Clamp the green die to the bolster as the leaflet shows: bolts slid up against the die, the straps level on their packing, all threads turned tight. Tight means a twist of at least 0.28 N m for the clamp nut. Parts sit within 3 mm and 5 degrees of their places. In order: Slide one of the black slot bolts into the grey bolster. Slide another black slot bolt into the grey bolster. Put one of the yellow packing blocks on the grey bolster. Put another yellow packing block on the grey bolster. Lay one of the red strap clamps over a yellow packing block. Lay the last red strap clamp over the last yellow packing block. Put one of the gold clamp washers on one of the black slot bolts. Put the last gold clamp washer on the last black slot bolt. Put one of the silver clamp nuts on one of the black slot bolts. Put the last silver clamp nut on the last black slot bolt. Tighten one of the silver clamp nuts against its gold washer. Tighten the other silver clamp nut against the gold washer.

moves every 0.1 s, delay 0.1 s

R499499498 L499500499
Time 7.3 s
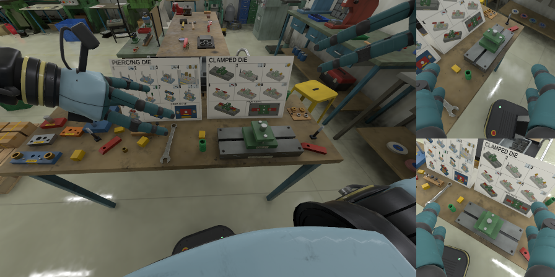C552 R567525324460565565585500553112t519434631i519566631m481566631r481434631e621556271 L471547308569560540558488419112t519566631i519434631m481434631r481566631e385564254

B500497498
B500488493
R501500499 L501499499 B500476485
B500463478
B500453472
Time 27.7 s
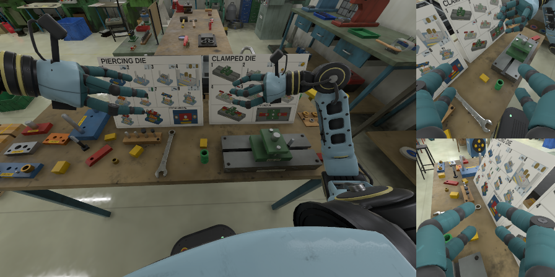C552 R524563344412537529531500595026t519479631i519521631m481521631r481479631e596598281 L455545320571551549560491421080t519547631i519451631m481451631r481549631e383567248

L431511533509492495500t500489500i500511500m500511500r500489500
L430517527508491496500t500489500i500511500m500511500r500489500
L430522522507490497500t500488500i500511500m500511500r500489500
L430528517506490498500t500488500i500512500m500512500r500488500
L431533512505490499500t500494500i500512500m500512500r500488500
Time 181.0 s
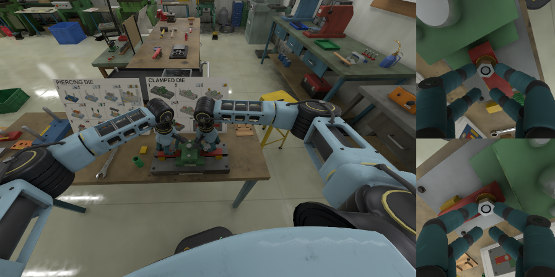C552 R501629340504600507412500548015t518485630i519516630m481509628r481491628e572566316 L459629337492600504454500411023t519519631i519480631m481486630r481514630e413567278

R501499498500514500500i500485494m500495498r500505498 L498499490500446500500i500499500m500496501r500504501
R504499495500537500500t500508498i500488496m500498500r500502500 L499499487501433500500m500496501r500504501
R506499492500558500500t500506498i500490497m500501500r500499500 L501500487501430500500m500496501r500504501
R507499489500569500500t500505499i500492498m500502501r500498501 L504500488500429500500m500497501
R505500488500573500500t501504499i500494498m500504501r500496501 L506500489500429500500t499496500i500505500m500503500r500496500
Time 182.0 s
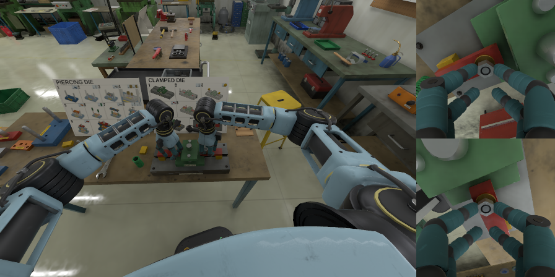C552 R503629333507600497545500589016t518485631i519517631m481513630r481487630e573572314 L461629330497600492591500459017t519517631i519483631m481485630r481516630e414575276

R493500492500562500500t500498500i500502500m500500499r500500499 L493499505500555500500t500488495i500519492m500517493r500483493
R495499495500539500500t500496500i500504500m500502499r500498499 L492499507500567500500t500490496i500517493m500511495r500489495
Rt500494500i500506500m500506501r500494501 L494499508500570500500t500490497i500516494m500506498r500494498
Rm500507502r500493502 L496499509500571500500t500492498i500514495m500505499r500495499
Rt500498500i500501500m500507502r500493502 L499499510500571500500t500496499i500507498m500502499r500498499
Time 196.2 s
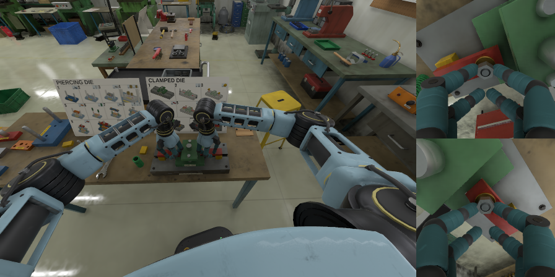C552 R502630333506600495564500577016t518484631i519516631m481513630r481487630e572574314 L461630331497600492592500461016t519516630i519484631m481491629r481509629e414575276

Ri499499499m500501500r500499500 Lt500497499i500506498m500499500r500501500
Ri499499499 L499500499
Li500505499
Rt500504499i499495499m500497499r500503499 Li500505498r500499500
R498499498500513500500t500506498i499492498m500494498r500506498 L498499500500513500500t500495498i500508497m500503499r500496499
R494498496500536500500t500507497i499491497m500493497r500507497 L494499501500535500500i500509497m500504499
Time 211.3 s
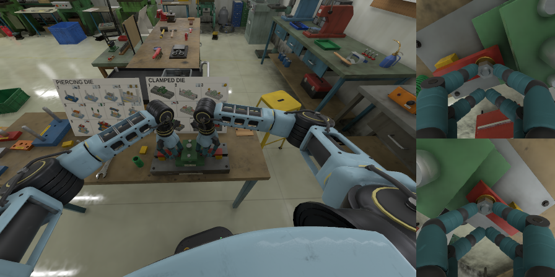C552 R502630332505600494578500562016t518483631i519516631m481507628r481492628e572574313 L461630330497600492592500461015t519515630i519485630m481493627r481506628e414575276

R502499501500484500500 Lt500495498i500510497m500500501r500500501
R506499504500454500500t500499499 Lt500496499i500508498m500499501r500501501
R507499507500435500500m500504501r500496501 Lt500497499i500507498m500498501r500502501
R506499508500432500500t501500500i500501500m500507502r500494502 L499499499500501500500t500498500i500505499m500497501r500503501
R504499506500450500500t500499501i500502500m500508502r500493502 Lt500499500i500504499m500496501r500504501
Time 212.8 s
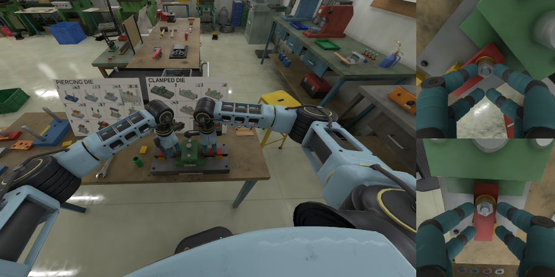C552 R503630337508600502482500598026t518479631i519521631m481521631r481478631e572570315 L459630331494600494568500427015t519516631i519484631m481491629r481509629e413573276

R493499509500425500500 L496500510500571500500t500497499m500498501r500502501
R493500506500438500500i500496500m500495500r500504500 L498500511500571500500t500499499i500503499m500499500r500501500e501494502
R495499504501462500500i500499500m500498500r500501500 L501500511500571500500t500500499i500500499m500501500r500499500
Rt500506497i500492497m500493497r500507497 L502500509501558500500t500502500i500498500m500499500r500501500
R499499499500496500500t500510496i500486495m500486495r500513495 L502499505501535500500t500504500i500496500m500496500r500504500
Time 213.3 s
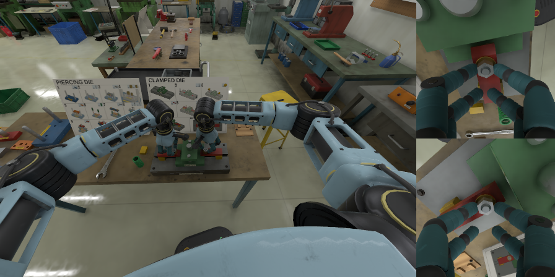C552 R501630340504600507413500550018t518484631i519518631m481516631r481482631e572567316 L459630336492600502471500404017t519516631i519483631m481490629r481510630e413569277

R500499499t500509496i500485494m500487494r500513495 L500499499500502500500t500506500i500495500m500492500r500508500
R500499499500501500500t500509497i500485495m500490496r500510497 L498499493500470500500i500495500m500492501r500509501
R502499497500514500500i500487495m500496498r500504499 L498500490500446500500t500502500i500498500m500493501r500508501
R505499495500537500500t500507498i500489496m500499500r500502500 L499500488500434500500r500505501
R506499492500558500500t500506498i500490497m500500501r500500501 L501499487500430500500t500499500m500497501r500503501
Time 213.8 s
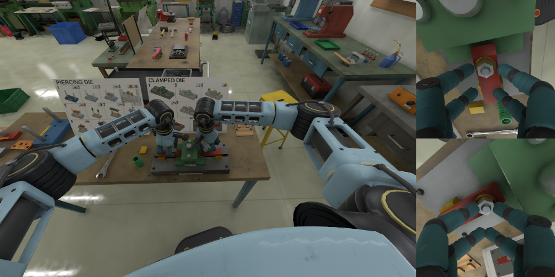C552 R502630340505600507417500555014t518486630i519516630m481506627r481493627e572567315 L458630335492600501491500400029t519522631i519478631m481481630r481519630e413569277

R507499490500570500500t500505499i500492498m500502501r500498501 L504499488500429500500
R505499488500573500500t500504499i500494498m500503501r500497501 L506499489500429500500t500495500i500505500m500504500r500496500e504513497
R503499487500574500500t500503499i500495498m500504501r500496501e499514496 L508500490500428500500m500504500
R500500486500575500500i500496499m500505502r500495502 L507500492500441500500t500495500i500505500m500505500r500495500
R497500487500575500500t500502499i500497499r500495501 L504500495500464500500t500499499i500503499r500497499
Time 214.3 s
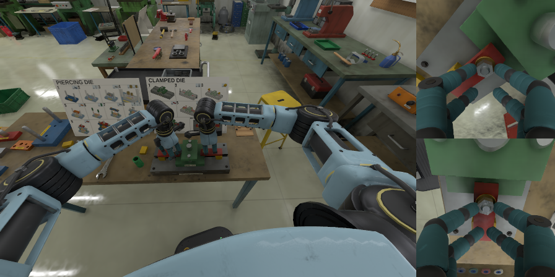C552 R504630336508600500502500600016t518485631i519517631m481509629r481489629e573570314 L460630331495600493581500442020t519518631i519482631m481482631r481518631e413574276

R494500488500575500500t500501500i500499500m500501501r500499501 L500500499500498500500t500495498i500509497m500508497r500492497
R492499490500575500500t500501500i500499500m500497499r500503499 L496500502500531500500t500491496i500515494m500514494r500486494
R493499492499562500500t500498500i500502500m500499499r500501499 L493499505500554500500t500489496i500518493m500516493r500484493
R495500495499538500500t500496500i500504500m500502499r500498499 L492499507500566500500i500517493
R498500497t500494500i500505500m500507501r500494501 L494499508500570500500t500489497i500518493r500492497
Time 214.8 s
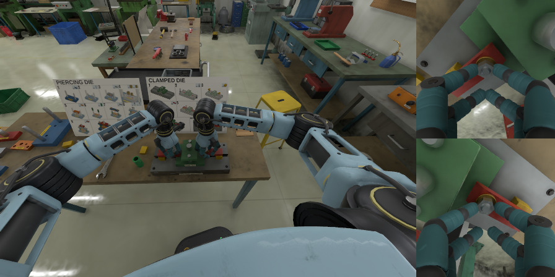C552 R501630331504600493587500549019t518483631i519519631m481510629r481488629e572575313 L460630332494600494569500427014t519515630i519485630m481494627r481506627e414574276

R499500498500504500500i500504500m500509502r500493502 L496499509501571500500i500517493m500507497
Ri500501500m500508502r500494502 L498499510501572500500t500495499i500509497m500504499r500496499
Rr500495501 L500500510500572500500t500500499i500501500m500501500r500500499
R500499499i500499500 L501500508500559500500t500503500i500498500m500498500r500502500
Rm500502500 L501500505500535500500t500504500i500497500m500496500r500504500
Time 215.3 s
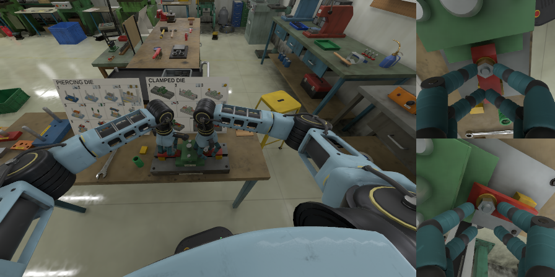C552 R501630331503600492591500542028t518478631i519522631m481520631r481480631e572576313 L458630336492600502472500404016t519516630i519484631m481493628r481507627e413569277

L500499499500502500500t500503500
Rr500499500 L499499494500469500500e502507499
L499499490500446500500i500498500m500495501r500506501
L499500488500434500500t500501500i500498500m500492502r500508502
L501500488500430500500t499502501i500498500m500491503r500509503
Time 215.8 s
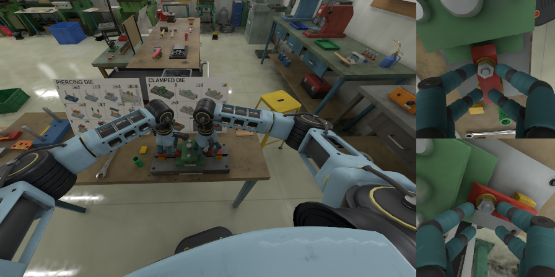C552 R501630331503600492591500542027t518478631i519522631m481521631r481479631e572576313 L458630335492600500491500400023t519519630i519481631m481488628r481512628e413569277

L504500488500429500500r500507503
R502500500501486500500 L506500488500429501500t500497501i500504500m500501502r500500502
R505500503501463500500 L508499490500429501500
R507499505501442500500 L507499492500442500500t500495500r500497500e504511498
R507499508500431500500 L505499495500464500500t500498499i500503499m500503499r500497499
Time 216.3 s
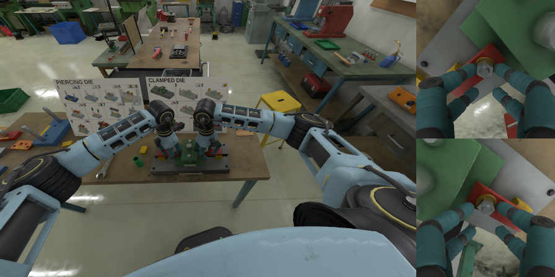C552 R502630332505600494578500563027t518478631i519522631m481521631r481478631e572575313 L460630331495600493581500442020t519518631i519482631m481483631r481517631e413573276

R505499509500427500500 L500500498500497500500t500496498i500508497m500507497r500493497
R503499511500426500500 L495500502500530500500t500496498i500510497m500508497r500492497
R501499511500425500500 L493500505500554500500t500493498i500512496m500509497r500491497
R499499511501425500500 L492499507500567500500t500493498i500512496m500507497r500492498
R496499510501425500500t500506500i500495500m500495500r500505500 L494499508500571500500t500492498i500512496m500506498r500494498
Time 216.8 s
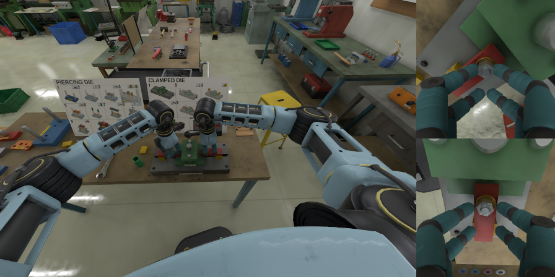C552 R503630337508600501482500598027t518478631i519522631m481521631r481478631e573571314 L460630332494600494569500427015t519516630i519485630m481492628r481508628e413573276

R493500508501425500500 L496500510500571500500t500491497i500514495m500506498r500494498
R493499506500439500500i500495500 L498500510500571500500t500496499i500507498m500503499r500498499
R495499503500462500500t500502499i500497499m500497499r500503499 L500500510500571500500t500501500i500500499m500499500r500501500
Rt500507497i500490496m500491497r500509497 L501500508500559500500t500503500i500498500m500497500r500503500
Rt500511495i500483493m500485494r500515494 L501500505500536500500t500505500i500496500m500495500r500505500
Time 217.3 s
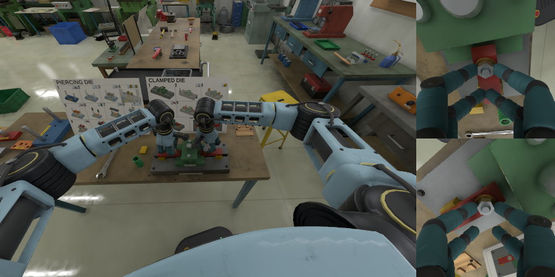C552 R501630340504600507413500550019t518483631i519518631m481516630r481484630e572567315 L458630336492600502472500404017t519516630i519483630m481493628r481508628e413569278

Rt500510496 L500499499501503500500e501504500
Rt500506499i500490497m500497499r500503499 L499499494501469500500
R502499497500514500500t500504500i500493498m500503502r500497502 L498499490501445500500m500495501r500505501
R505499495500537500500m500504502 L499500488500433500500i500499500m500493502r500507502
R507500492500558500500t500504499i500494498r500497501 L501500487500430500500i500499500m500492502r500507502
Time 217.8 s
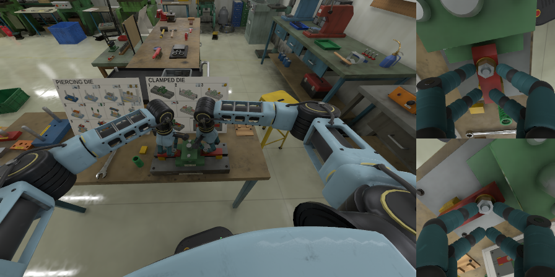C552 R501630340504600507417500555016t518484631i519517631m481508628r481492628e573567315 L458630335492600501491500400024t519521630i519480631m481487628r481513628e413569277

R506500490500570500500t501503499i500495499m500503501r500496501 L504500488500429500500i500499500m500493502r500506502
R504500488500573500500m500503501 L506499489500429500500t499496501i500504501m500501502r500499502
R502500487500574499500 L508499490500429500500i500504500m500502501r500498501
R500500487500575499500t500503499 L507500492500442500500t500496500i500505500m500504500r500497500
R497500487500575500500 L504500495500465500500t500498499i500504499m500503499r500497499e503509498
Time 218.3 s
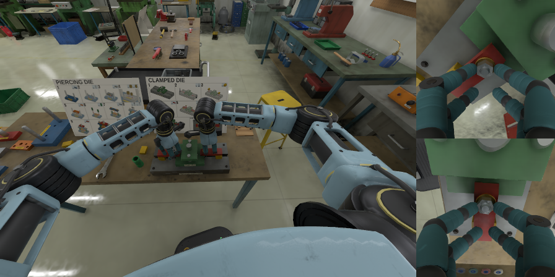C552 R503630336508600500502500600017t519484631i519517631m481512629r481488629e573570315 L460630331495600493581500442019t518517631i519482631m481483631r481517631e413573276

R494500488500575500500t500501499i500498499 L499500499500498500500t500496498i500508497m500507497r500493497
R492500490500575500500t501500500i500501500m500499500 L495500502500530500500r500493498
R493500492499562500500t500498500i500502500m500502500r500498500 L493500505500554500500t500495498i500509497m500506498r500494498
R495500495500538500500t500496500i500504500m500504500r500496500 L492500507500566500500t500495499i500509497m500505499r500495499
R498499497500516500500t500496500i500504500m500505500r500495500 L494500508500570500500t500494499i500510497m500505499r500496499
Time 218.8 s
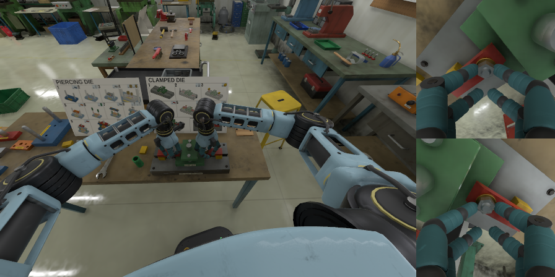C552 R501630331504600493587500549020t519482631i519519631m481513630r481487629e572575313 L460630332494600494569500427015t519516630i519484630m481490628r481510628e413573276

Ri500503500m500506501r500495501 L496499509500571500500t500493498i500511496m500505498r500495498
R500499499t500498500i500501500m500505501r500496501 L498500510500572500500t500497499i500506499m500501500r500499500
Rm500504501r500496501 L500500510500572500500t500501500i500500499m500498501r500502501
R500500499500500500500m500503501r500497501 L501500508500559500500t500503500i500498500m500495501r500504501
L501500505500535500500t500504500i500496500m500494501r500506501
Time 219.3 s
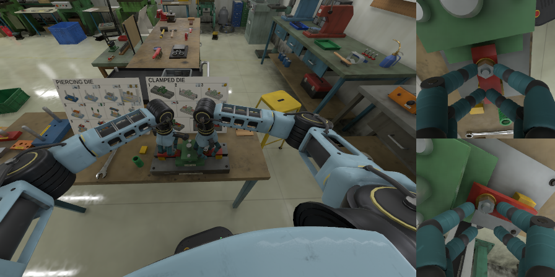C552 R501630331504600493591500543027t519478631i519522631m481519631r481481630e572575313 L459630336492600502472500404017t519516630i519483631m481492628r481508628e413568277

L500499500500502500500i500497500m500495500r500505500
Rm500501500 L499499494500469500500t500502500e503508499
Rr500499500 L498499492501458500500m500497500r500503500e501508498
L498500493500469500500i500499500m500495501r500505501
L499500496t500501500m500494502r500506502
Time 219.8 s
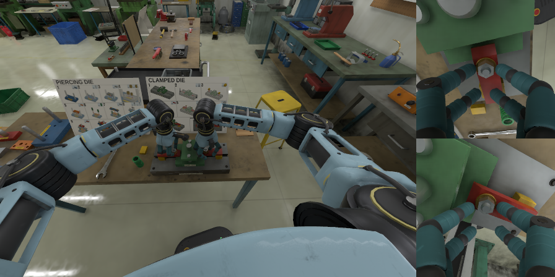C552 R501630331503600492591500542027t519478631i519522631m481521631r481479631e572575313 L458630336492600501484500401024t519520630i519480631m481486629r481514629e413569277

L500500498500496500500i500499500m500494502r500506502
hold
Lt500501501m500497501r500503501
L500499498500496500500
L500498495500477500500
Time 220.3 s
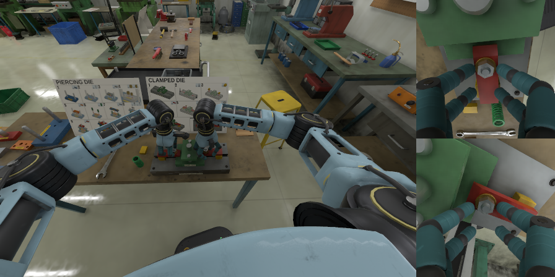C552 R501630331503600492591500542027t519478631i519522631m481521631r481479631e572575313 L458630335492600501492500400026t519521631i519479631m481480631r481521631e413570277

L501498492500455500500
L503498489500438500500
R500499500500496500500 L505499488500431500500t500494499i500504500m500505500r500495500
R503499502500476500500 L507499489500429500500t500494500
R506499505500452500500 L508499491500433501500m500505500r500495500
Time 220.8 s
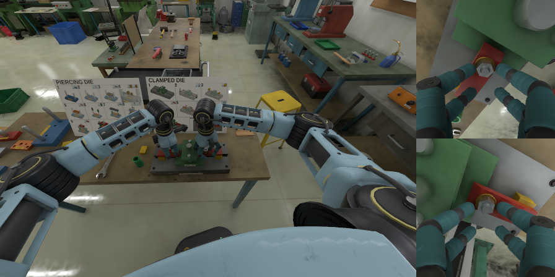C552 R501630331504600492589500545027t519478631i519522631m481521631r481479631e572575313 L459630332494600495560500420022t519519631i519481631m481481631r481519631e413572277

R507500507501434500500 L506499494500453500500t500499500i500501500m500502500
R507499509501427500500 L503500497500479500500t500495498i500507498m500507497r500492497
R504499510500426500500 L498500501500515500500t500492496i500513495m500513495r500487495e502501500
R502499511500426500500 L494500503500543500500i500514495
R499500511500426500500 L492499506500562500500t500492497
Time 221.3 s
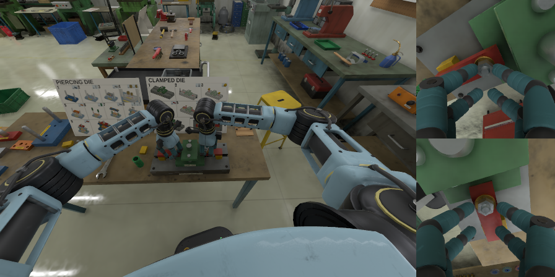C552 R503630335508600499515500599027t519478631i519522631m481521631r481478631e573571314 L461630331496600493586500448015t519515630i519483630m481491628r481508628e414574276

R497499510500425500500t500505500i500494500m500495500r500504500 L492499508500569500500t500493498i500512496m500503499r500497499
R494499509500425500500 L494499509500571500500t500494499i500510497m500502500r500498500
R493499508500429500500t500505500m500495500r500504500 L497499510500571500500t500495499i500507498m500501500r500499500
R494499505500450500500t500501500m500499500r500501500 L499499510501571500500t500498499i500502499
R497499502500473500500t500506498i500491497m500492497r500508498 L501499510501567500500t500501500i500499500m500499500r500501500
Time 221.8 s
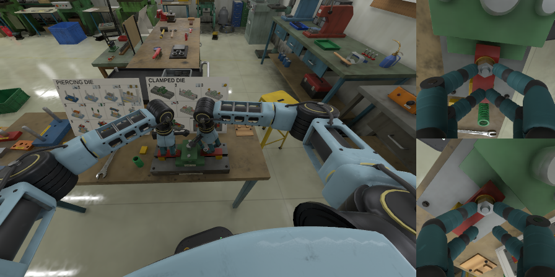C552 R502630340505600506420500560018t519483631i519517631m481517631r481482631e572567315 L458630335492600499502500400015t519515631i519484630m481493628r481507628e413570277

Rt500510496i500484493m500485494r500515494 L501499507500547500500t500503500i500497500m500497500r500503500
Rt500512495i500482492m500484493r500516493 L501500502500521500500t500504500i500496500m500496500r500505500
Rt500511496i500483493m500489496r500511496 L500500496500485500500r500504500
R501499498501505500500t500509497i500486495m500496499r500504499 L499499492500457500500i500499500e502509498
R503499496501525500500i500487496m500498500r500502500 L499499489500438500500m500494501r500506501
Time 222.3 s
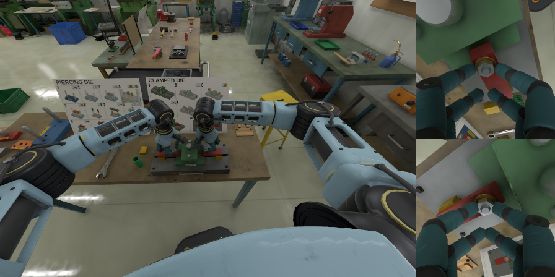C552 R501630340504600507412500548014t519484630i519515631m481506627r481493627e572567315 L459630337492600503464500407024t519519631i519480631m481489628r481511628e413568277

R506499493500548500500t500507498i500489496m500499500r500501500 L500500487500431500500t500501500i500499500m500492502r500507502
R507499491500565500500t500506498i500490496m500501500r500499500 L502500487500429500500t500502500m500492502r500508502
R506500489500572500500t500504499i500492497m500502501r500498501 L504500488500429500500t499496500i500504500m500499502r500500502
R503499487500575500500t500503499i500494498m500504501r500496501 L507499490500429500500t499496500i500504500
R501500486500575500500i500495498 L508500491500433500500r500497501
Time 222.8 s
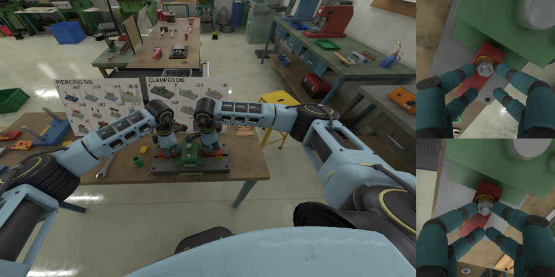C552 R503630337508600503470500595015t519484631i519515631m481507628r481491628e573569315 L459630332494600495560500420022t519519631i519481631m481483630r481518631e413572276

R498499487500575500500m500504501r500496501e498514496 L506499494500453500500r500499500
R496500487500575500500t500502500i500497499m500502501r500498501 L502500496500479500500t500495498i500508497m500508497r500492497
R494500489500575500500t500501500i500499500m500499500r500501500 L498499500500515500500t500490496i500515494m500515494r500485494
R493500490500571500500t500499500i500501500m500499499r500501499 L494500503500543500500t500488495i500519492m500517492r500483492
R494500493500550500500t500497500i500503500m500501500r500499500 L493499506500562500500t500490496i500517493m500512494r500488494
